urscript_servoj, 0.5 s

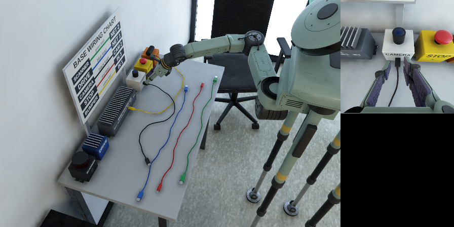R joints 73 100 -90 107 -104 55 39, 834 -156 72, 63 3 -78, 5 -100 0, 32. Torso joints 600. Base. Camera 350 918 1093, 22 -63 -74, -95 -32 0
servoj([1.2827, 1.7373, -1.5771, 1.8678, -1.8188, 0.9526, 0.6747])
rq_move(187)
set_torso([0.600])
set_base([0.000, 0.000, 0.0000])

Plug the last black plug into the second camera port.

servoj([1.3357, 1.7143, -1.4691, 1.9327, -1.5557, 0.9517, 0.2563])
rq_move(183)
set_base([0.000, 0.000, 0.0002])
